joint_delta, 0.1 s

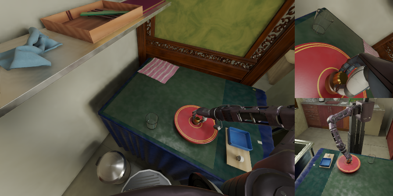R joints 83 73 -137 89 -2 11 75, 404 -369 99, 2 0 -100, 81 59 1, 25, tips 13 20 105, 21 57 105, 5 57 105, -8 35 48, -18 34 43. Torso joints 824. Base. Camera 125 -15 724, 62 -9 -78, -15 -99 0

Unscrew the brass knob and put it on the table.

R440445589346330786431485t499514497i499494499m500493498r499501499l500501500 T499 B500500500
